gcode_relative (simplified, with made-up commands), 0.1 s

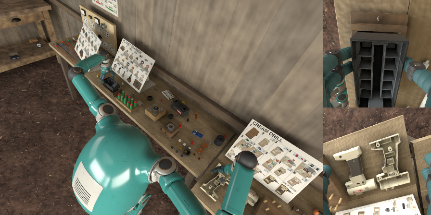R 257 -466 223, 0 0 -100, 27 96 0, 126, tips 0 -75 146, 12 74 147, -12 74 147. L 389 651 66, 2 -4 -100, 100 -1 2, 64, tips 0 42 145, 12 -39 146, -12 -38 147. Base. Camera -263 -408 1075, 55 41 -73, 68 -72 11

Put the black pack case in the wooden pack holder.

T2 G91 G1 X0.4 Y-0.2 Z0.8 A1.0 B-1.5 C0.0 S49.1
